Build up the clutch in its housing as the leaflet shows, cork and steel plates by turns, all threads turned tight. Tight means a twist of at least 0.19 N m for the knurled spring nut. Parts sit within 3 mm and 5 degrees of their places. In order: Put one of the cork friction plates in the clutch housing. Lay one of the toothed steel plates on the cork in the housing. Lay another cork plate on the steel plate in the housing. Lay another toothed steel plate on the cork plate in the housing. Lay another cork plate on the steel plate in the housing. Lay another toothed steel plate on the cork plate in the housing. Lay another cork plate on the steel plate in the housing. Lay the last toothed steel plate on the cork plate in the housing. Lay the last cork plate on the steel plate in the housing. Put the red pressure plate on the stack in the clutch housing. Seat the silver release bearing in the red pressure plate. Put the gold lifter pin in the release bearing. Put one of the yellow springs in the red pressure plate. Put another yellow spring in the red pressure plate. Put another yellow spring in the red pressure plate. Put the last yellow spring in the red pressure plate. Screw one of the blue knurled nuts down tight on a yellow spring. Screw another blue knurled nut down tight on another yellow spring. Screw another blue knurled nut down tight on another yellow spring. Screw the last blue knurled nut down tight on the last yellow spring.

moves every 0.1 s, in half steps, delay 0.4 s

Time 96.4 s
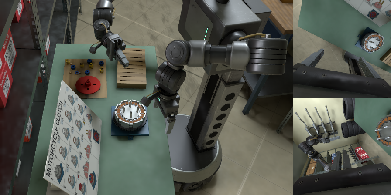C548 R500716482555513417492599511006e472695604 L535719418500600500465500594110e594631408

B500500547
R498500502 L496498502 B500500533
R496500504 B500500517
L494498504
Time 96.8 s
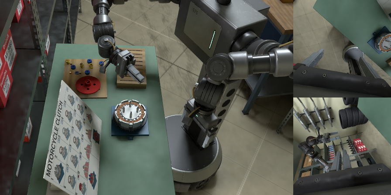C548 R516716461570514430490599509006e464695575 L563720405500600500447500585110e624631409

R494500504
hold
R500500500
hold
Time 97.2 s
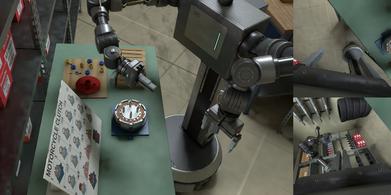C548 R526716452577514438489599508006e462695560 L579720401500600500438500579110e638631411

hold
hold
R498498504500498502538
R492486512498490512500
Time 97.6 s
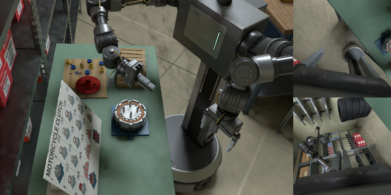C548 R525716452577514438489599508006e461695560 L578719402500600500438500579110e638630411

R482470522498480526500
R468450540496464546500
R456444556494450562500
R444468566494446564500
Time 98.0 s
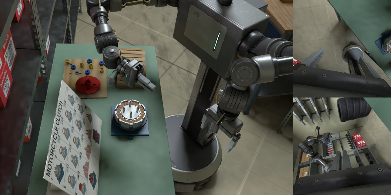C548 R525716453578515439488599508006e461693560 L578719402500600500438500579110e637631411

R436510568496452558500
R428554572496458552500
R424586574496462546500
R420604576496464544500
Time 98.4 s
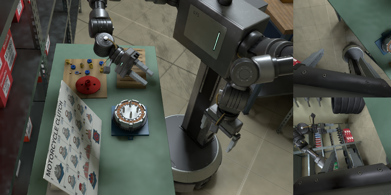C548 R519707460582536456460591498044e463673560 L578720402500600500438500579110e637630411

R420604574498466544500e524464480
R422602572498466544500e516482482
R422602572496464544500e504502486
R420602572496464544500e494516494
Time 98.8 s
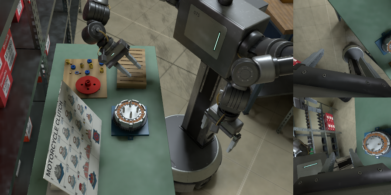C548 R505716474574564479432570478044e469653558 L578720402500600500438500579110e637631411

R416598576498464546500e486526506
R410592580498466544500e478534520
R406582582498466544500e470542536
R404576584498466544500e464552550
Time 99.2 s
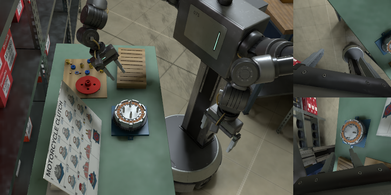C548 R486739491552585493422544456044e472650556 L578719402500600500438500579110e637630411

R408572582496466542500e464560560
R418572572498470536500e466568560
R436568556498478528500e474564548
R462556532500488518500e484548524
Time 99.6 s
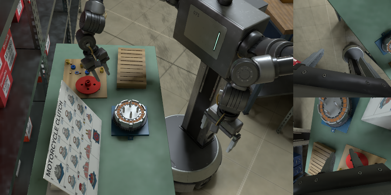C548 R470755504528596499424521439044e468656560 L578719402500600500438500579110e638630411

R486540512500494508500
R500520500
R502508500
hold
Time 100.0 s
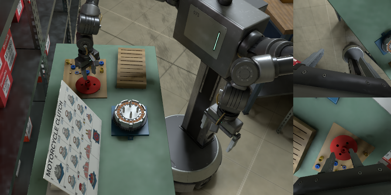C548 R452771520502600500436501423044e460671572 L578719402500600500438500579110e638631411

hold
hold
hold
hold
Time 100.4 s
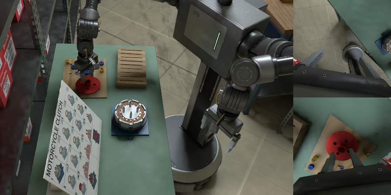C548 R451774520500600500437500422044e460673572 L578720402500600500438500579110e637630411

R502506498
R502516500
R500532500e496530498
R500542500500502500500e494546500
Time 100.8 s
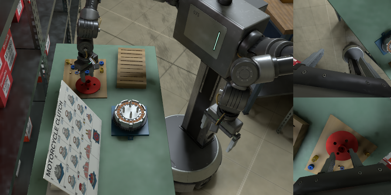C548 R451774520500600500437500422044e460673572 L578719402500600500438500579110e637630411

R500538500
R500526500
R500512500
R502504500
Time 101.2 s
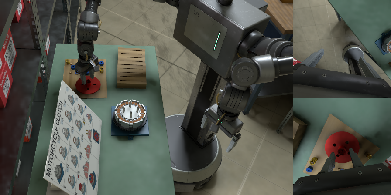C548 R451779520500600500437500422044e460675572 L578720402500600500438500579110e637630411

hold
hold
hold
R500500500500500500473
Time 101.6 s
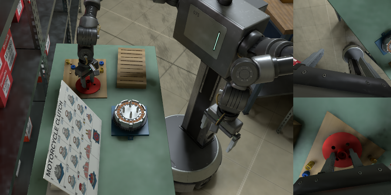C548 R451784520500600500437500423044e459681571 L578719402500600500438500579110e637630411

hold
hold
hold
hold
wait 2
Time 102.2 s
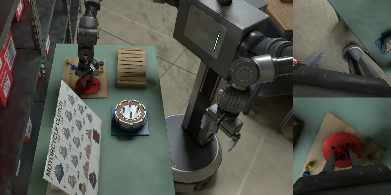C548 R452784520500600500437500423032e459681571 L578719402500600500438500579110e637630411

hold
R500484500
R502466500
R508444492
R520430482
R544428458
R566436438
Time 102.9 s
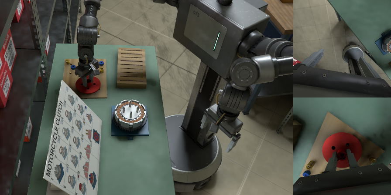C548 R451782520500600500437500423029e459681571 L578720402500600500438500579110e637630411

R578442426
R580446422500502500500
R582446422
R582448422500502500500e538464424
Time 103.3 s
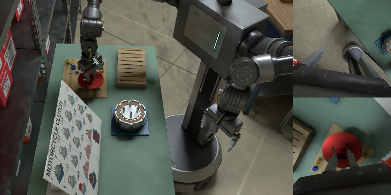C548 R458769514500600500437500423029e460673570 L578719402500600500438500579110e637630411

R584458422e544470418
R586472418500502500500
R588488416
R588500416500502498500
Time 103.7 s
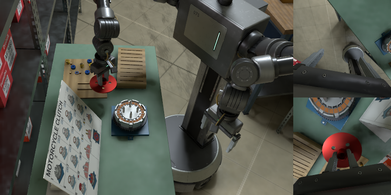C548 R474758498500600500436500423029e465666557 L578720402500600500438500579110e637630411

R582510422
R570514434498502500500
R544518460
R522518482
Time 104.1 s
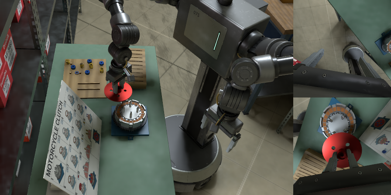C548 R493753481500600500435500424029e475662539 L578719402500600500438500579110e637630411

R504512496
R498504500500500500500
hold
hold
